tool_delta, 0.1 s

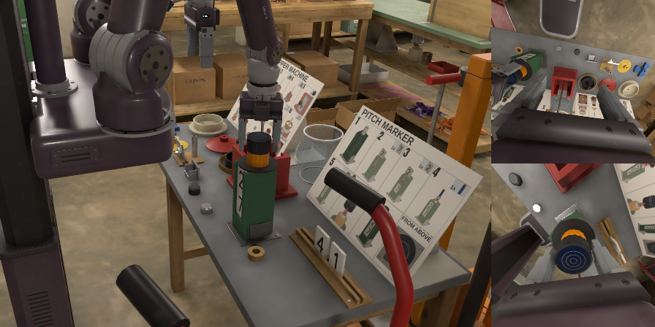R 48 500 1037, -1 100 -1, 100 1 1, 66. L -101 342 1196, 0 100 0, -38 0 92, 94. Base. Camera 743, 2 47 88, 100 -4 0

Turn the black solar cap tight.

R500500489500500500500 L500500500 B500500500
